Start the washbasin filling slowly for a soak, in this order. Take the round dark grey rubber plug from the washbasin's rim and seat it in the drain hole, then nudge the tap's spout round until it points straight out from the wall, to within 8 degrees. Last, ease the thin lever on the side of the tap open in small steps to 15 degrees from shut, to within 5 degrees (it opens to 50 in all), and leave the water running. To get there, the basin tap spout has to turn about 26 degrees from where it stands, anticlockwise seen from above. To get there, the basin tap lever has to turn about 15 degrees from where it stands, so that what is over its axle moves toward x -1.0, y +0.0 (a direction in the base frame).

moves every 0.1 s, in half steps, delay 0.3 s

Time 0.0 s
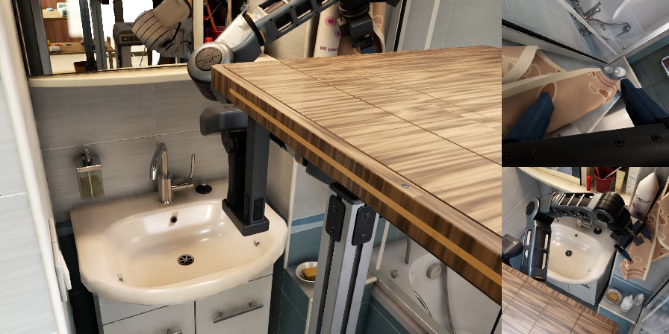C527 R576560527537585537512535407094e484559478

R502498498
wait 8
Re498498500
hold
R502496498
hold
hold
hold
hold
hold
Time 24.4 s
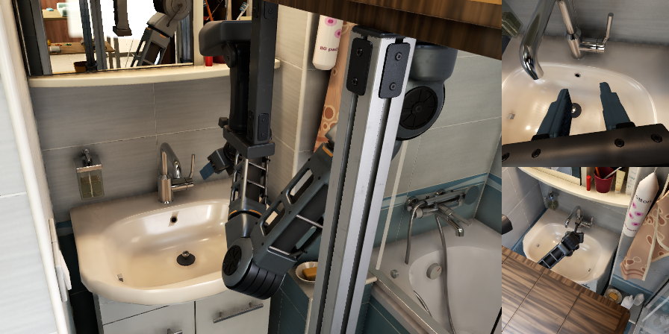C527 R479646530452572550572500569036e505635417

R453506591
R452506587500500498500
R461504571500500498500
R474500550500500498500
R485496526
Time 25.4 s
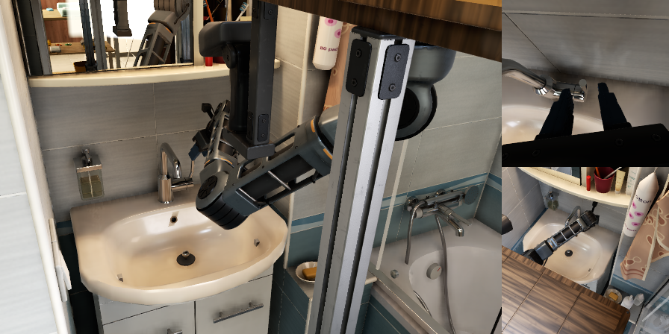C527 R466650562456576547573500568036e491619445

hold
R500498498
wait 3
R495510507
R487524515
R481532518
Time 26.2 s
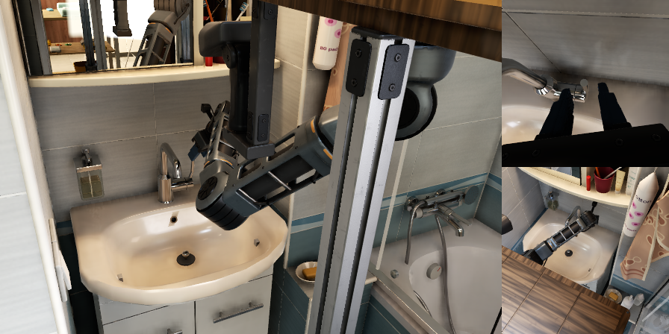C527 R465650562456576547573500568036e491619445

R481532518500502500500
R487524515
R492514510500500500500
R497504505
hold
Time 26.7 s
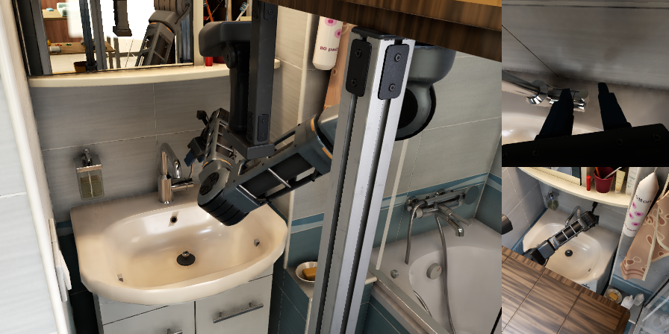C527 R461658567457576548574500567036e492619448

hold
R502496498500500500464
hold
hold
hold
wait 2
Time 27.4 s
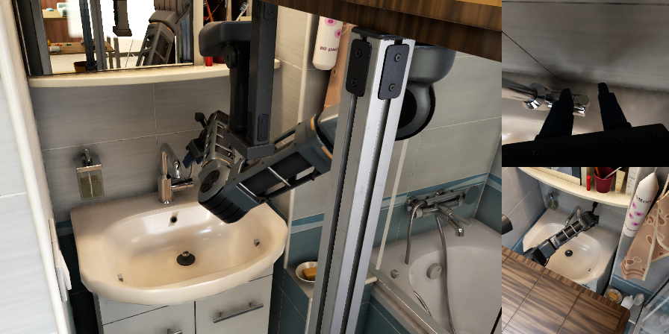C527 R460660567457577547574500568036e492618450

hold
hold
hold
hold
R504496497506500501500
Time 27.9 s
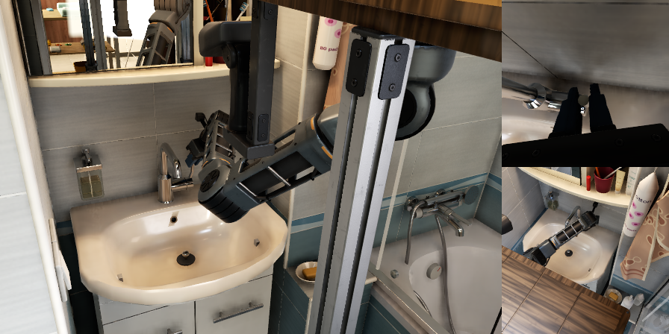C527 R460660567456577547574501568016e492618450

R505496495511500502500
R505496493511500504500
R505496493511500504500
hold
R504496497504500499500
R503498495506500501500
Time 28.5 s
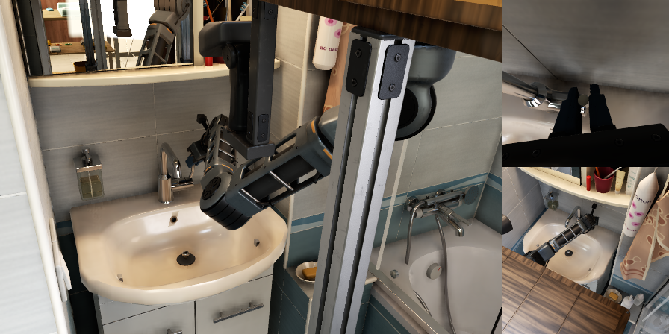C527 R461659566453572552573499568016e494622446

R505496493511500502500
R505498493511500504500
R505498493511502502500
R503498495506502501500
R502498498504500499500
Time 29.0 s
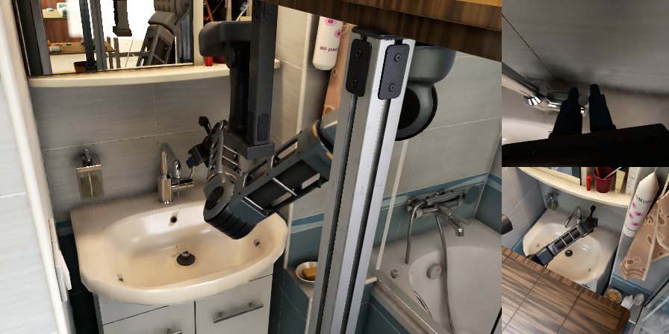C527 R461659566451567556573497568016e495624443

R504498497504500501500
R503498495509500502500
R505498493511500504500
R505498493511500504500
R503498495
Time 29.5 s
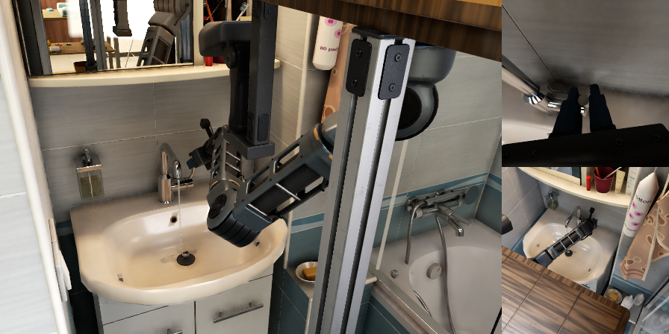C527 R462659565450563559574495567016e498627440

hold
hold
hold
hold
hold
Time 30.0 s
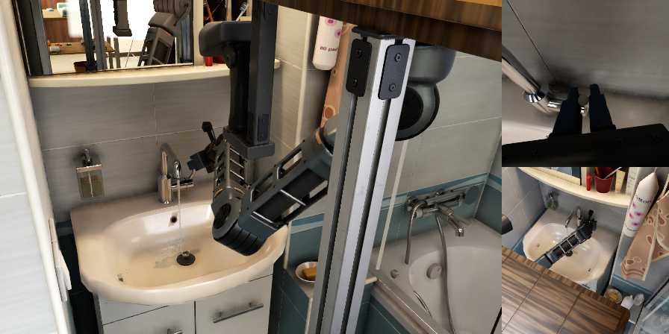C527 R462659564448558563574493567016e500630437

hold
hold
hold
hold
R502498498502500498520
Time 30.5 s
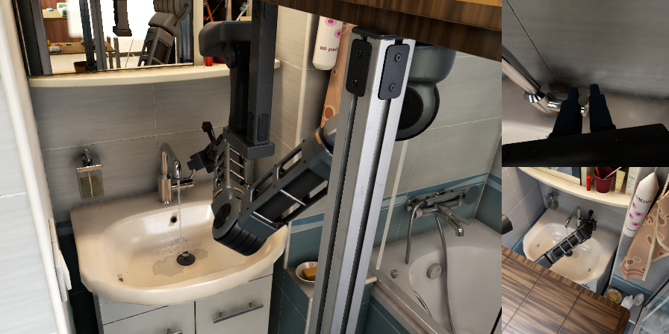C527 R462659564448558563574493567016e500630437

hold
hold
hold
hold
hold
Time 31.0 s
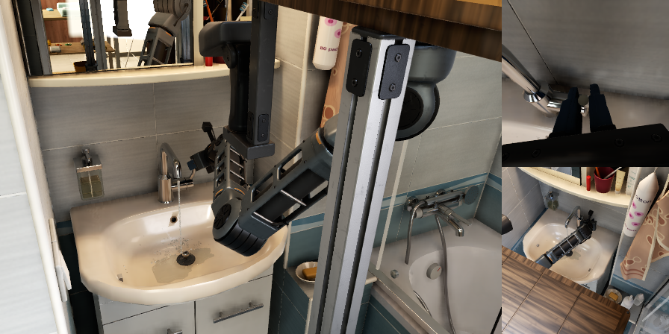C527 R462660564448558563574493567020e501630437

R507490493
R516478480
R532466465498500500507
R545458452
R558456443496500499525
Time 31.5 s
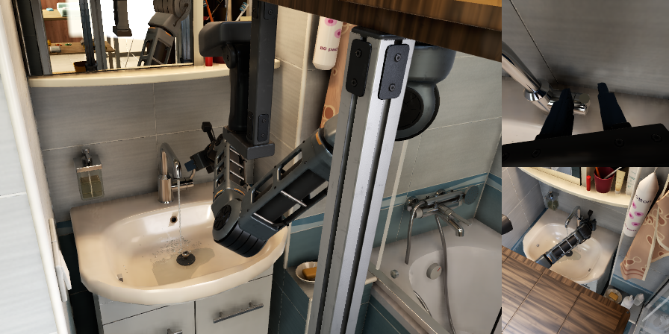C527 R463658562449558563574492567036e501631435

R567458437489500496500
R573460436487500495535
R577464437485500495500
R570470443485500497528e523514491
R556476456487500498500
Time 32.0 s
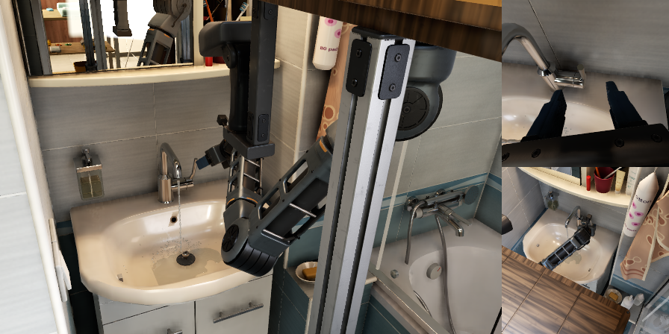C527 R477648549450562560574494567062e505635427

R535484472491500498500
R516492487
hold
hold
R502496500
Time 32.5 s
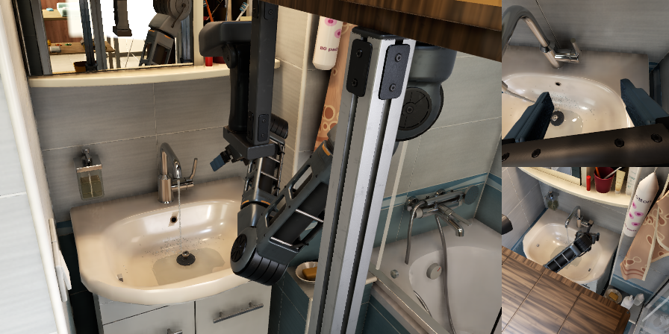C527 R491642537452569554574499567094e510638424

hold
hold
hold
hold
hold
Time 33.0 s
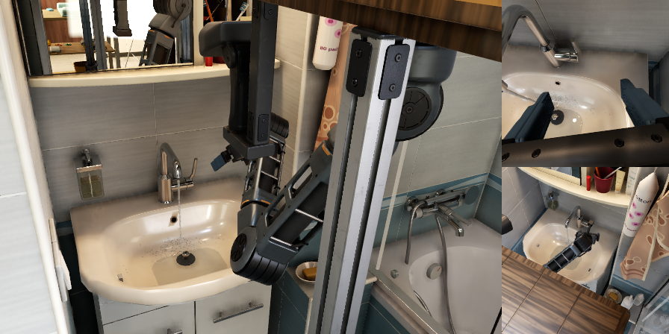C527 R491642537452570554574499567094e510638424

hold
hold
hold
hold
hold
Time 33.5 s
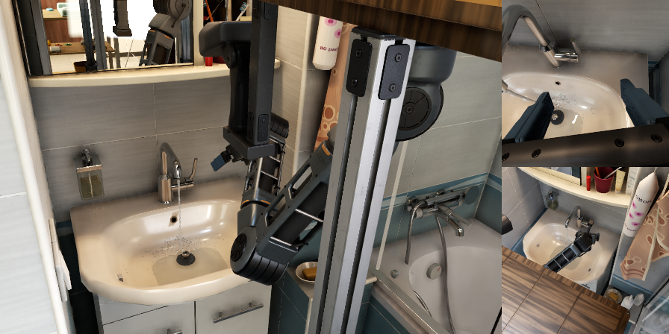C527 R491642537452570554574499567094e510638424

hold
hold
hold
hold
hold
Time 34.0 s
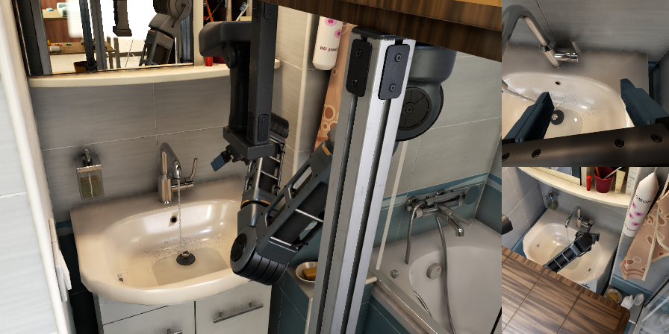C527 R491642537452570554574499567094e510638424

hold
hold
hold
hold
hold
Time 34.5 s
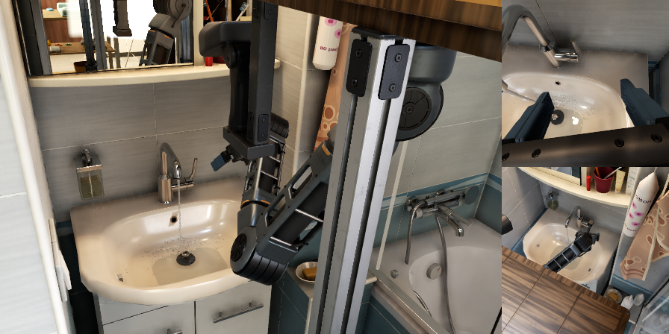C527 R491642537452570554574499567094e510638424

hold
hold
hold
hold
hold
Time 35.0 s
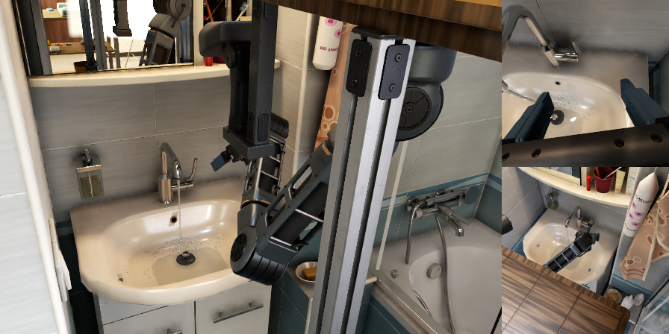C527 R491642537452570554574499567094e510638424

done
